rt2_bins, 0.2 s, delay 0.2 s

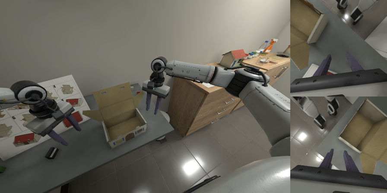R 490 -203 122, -7 12 -99, 81 59 1, 43. L 492 210 105, 0 0 -100, -78 62 0, 63. Base. Camera 150 -30 540, 72 -28 -64, -36 -93 0

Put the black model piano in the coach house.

0 127 118 128 131 129 106 176 128 160 117 128 127 168 119 128 128 128
